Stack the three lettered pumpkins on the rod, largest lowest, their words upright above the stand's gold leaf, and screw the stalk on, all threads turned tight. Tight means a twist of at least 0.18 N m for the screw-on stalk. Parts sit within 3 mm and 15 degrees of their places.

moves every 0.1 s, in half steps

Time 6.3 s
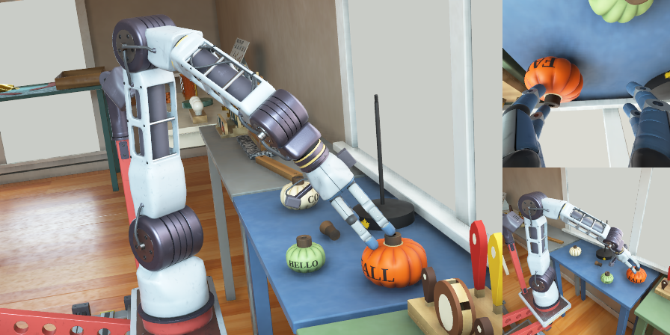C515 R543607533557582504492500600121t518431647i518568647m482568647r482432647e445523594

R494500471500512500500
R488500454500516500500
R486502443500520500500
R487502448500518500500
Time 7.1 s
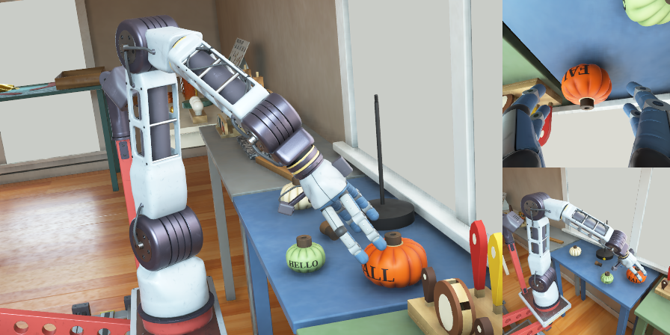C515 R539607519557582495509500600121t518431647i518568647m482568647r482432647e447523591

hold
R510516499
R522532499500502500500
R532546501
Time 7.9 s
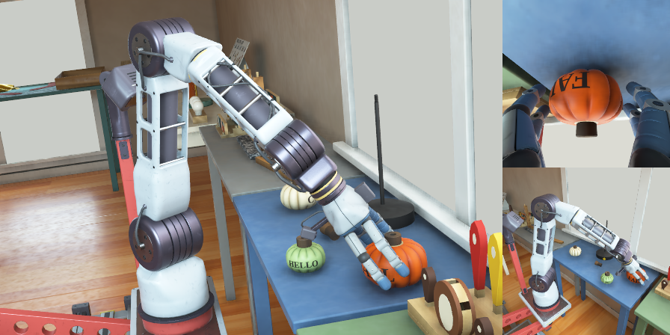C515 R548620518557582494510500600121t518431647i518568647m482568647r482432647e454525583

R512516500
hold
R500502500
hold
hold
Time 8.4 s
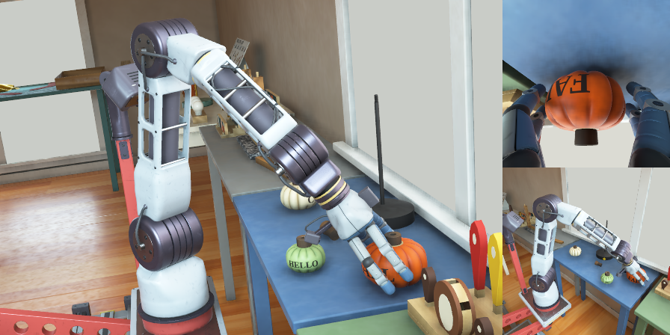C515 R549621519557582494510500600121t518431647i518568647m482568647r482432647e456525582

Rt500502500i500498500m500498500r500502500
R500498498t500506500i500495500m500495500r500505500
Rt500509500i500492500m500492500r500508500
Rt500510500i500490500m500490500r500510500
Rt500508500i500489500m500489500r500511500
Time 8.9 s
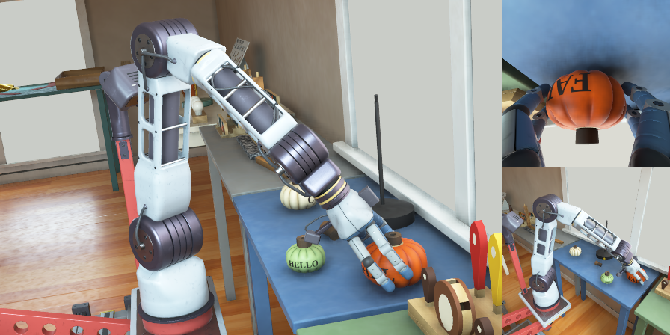C515 R549621518557582494510500600100t518442647i518559647m482559647r482441647e456525582

Rt500506500i500489500m500489500r500511500
Rt500499500i500499500m500498500r500502500
R500496500t500506501i500482501m500481501r500520501
R500492500t500520501i500464498m500463498r500539498
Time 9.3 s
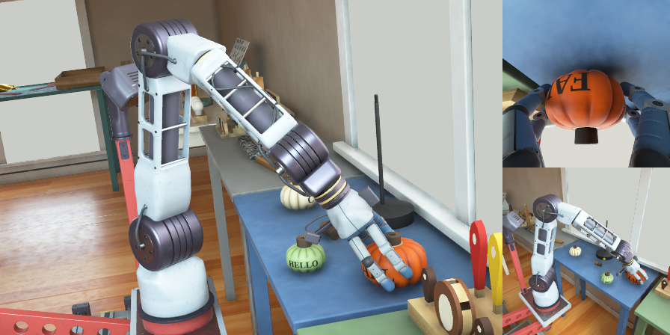C515 R549620518557582495510500600096t519443647i518555647m482557646r482441646e456525582

R500486500t500531499i500452493m500450493r500551493
R500472500t500530499i500454493m500452494r500552493
R502456500
R501430506
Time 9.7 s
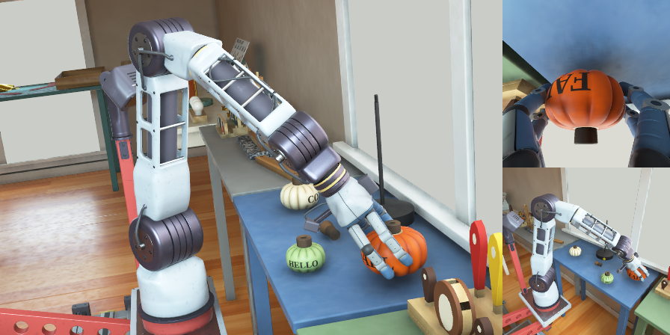C515 R550614518557582494510500599094t519444647i518554647m482556647r482443646e454525584

R502412514500498500500i500454493
R503400535500496500500
R504402555500496500500
R506404574500496500500
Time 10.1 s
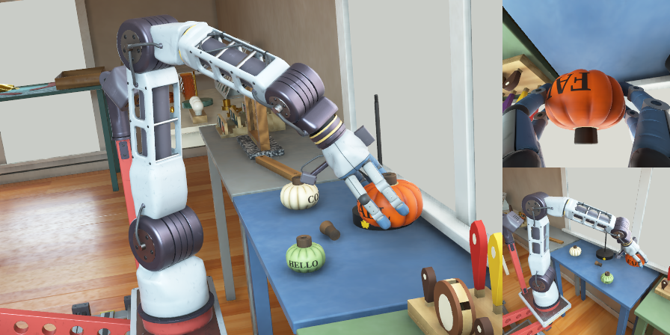C515 R550593527557582495508500600094t519444647i518554647m482556647r482443646e448523592

R506410584500494500500
R507416592500492500500
R509418594500492500500
R508420596500492500500
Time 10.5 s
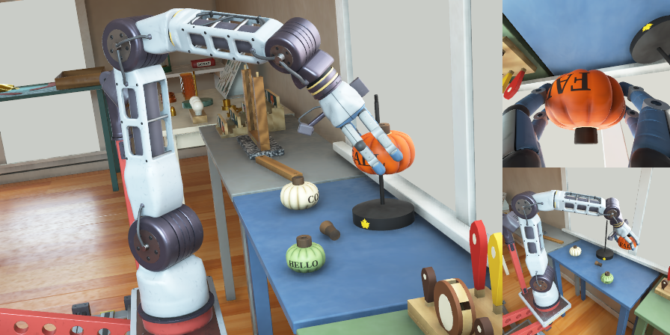C515 R552576547557582498503501600094t519444647i518554647m482556647r482443646e439522600

R508420598502492500500
R510422598502492498500
R512424599500492498500
R514426601500492500500
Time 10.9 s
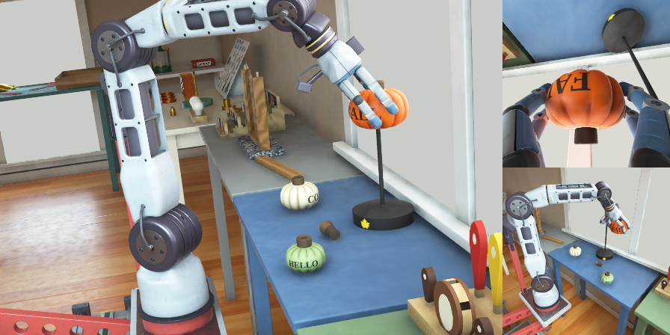C515 R554560567557582500498501600094t519444647i518554647m482556647r482443646e432523603

R514430601502492500500
R516436599502494500500
R517444595500494500500
R517464579500494498500
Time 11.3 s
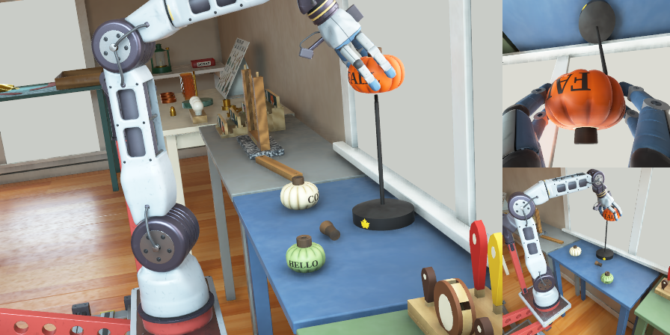C515 R557548586557582502495501600094t519444647i518554647m482556647r482443646e432523601

R512486558
R507506537502496500500
R503518521
R503516507
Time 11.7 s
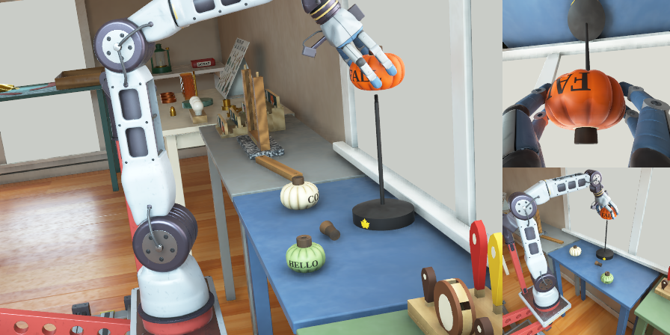C515 R559549595557582504492500600094t519444647i518554647m482556647r482443646e433523600

hold
hold
R498500500
hold
R498502502
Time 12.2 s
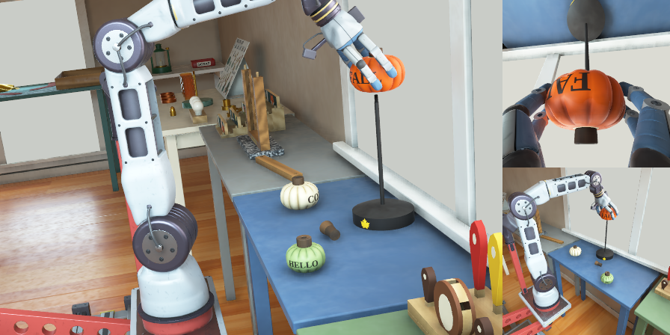C515 R559550595557582505492500600094t519444647i518554647m482556647r482443646e432523600

R495502503
R493504503
R493504503
R496506501
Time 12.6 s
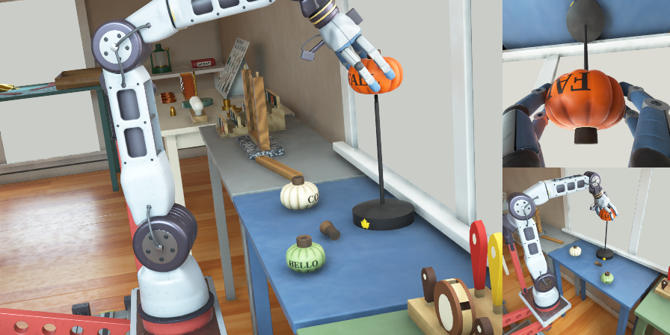C515 R558551595557582505492500600094t519444647i518554647m482556647r482443646e431523600

R498508502
R500510500
R500510500
R500510500i501454493m501452493r501551493
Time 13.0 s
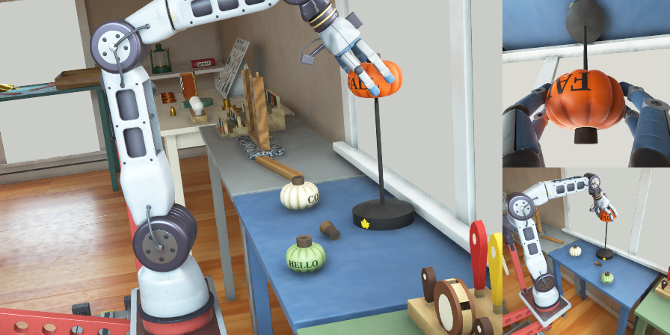C515 R558553596557582505492500600094t519444647i518554647m482556647r482443646e430523600

R500510500i501454493m501452493r501551493
R500506500i501454493m501452493r501551493
Rt499528499i501454493m501452494r501551493
Ri501454493m501452494r501551493
Ri501454493m501452493r501551493
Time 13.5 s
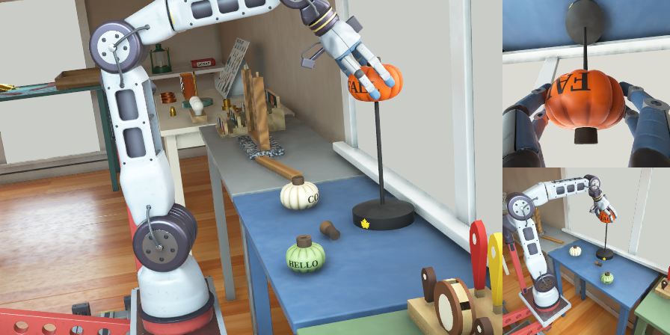C515 R558554596557582505492500600094t519444647i518554647m482556647r482443646e430523600

R498502500i501454493m501452493r501551493
R498514500i501454493m501452493r501551493
R500530500i501454493m501452493r501551493
R500556500i501454493m501452493r501551493
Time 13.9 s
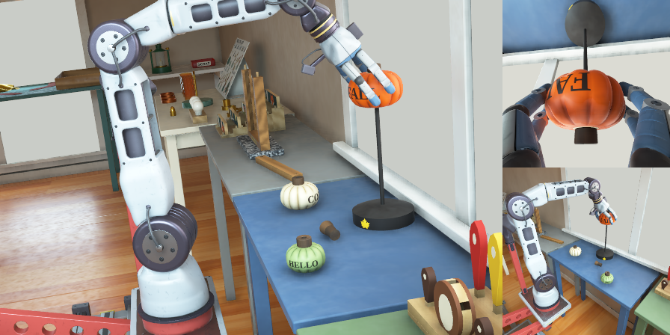C515 R558558596557582505492500600094t519444647i518554647m482556647r482443646e430523600

R498576500i501454493m501452493r501551493
R498592500i502454493m502452493r501551493
R498600500i502454493m502452493r502551493
R498606500i502454493m502452493r502551493
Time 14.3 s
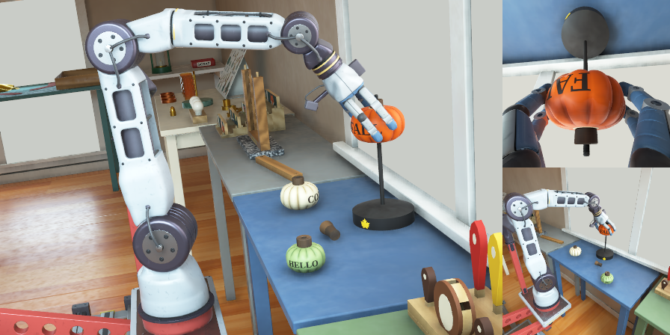C515 R558579596557582505492500600094t519444647i518554647m482556647r482443646e428523601

R496606499i502454493m502452493r502551493
R496606499498500500500i502454493m502452493r502551493
R496602499i502454493m502452493r502551493
R496592499i502455493m502452493r502551493
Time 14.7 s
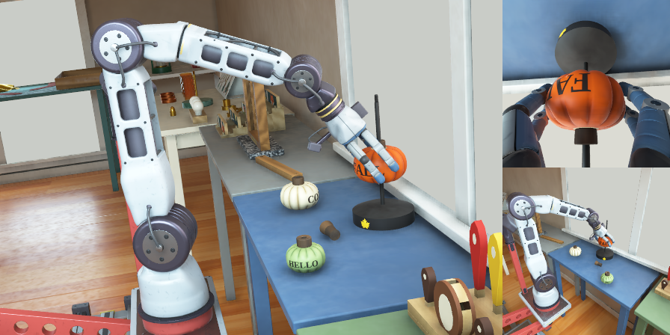C515 R558598596557582504492501600093t519444647i518554647m482556646r482443646e431523600

R496578499i502455493m502452493r502551493
R496556499i502455493m502452493r502551493
R496538499i502455493m502452493r502551493
R496520499i502455493m502452493r502551493
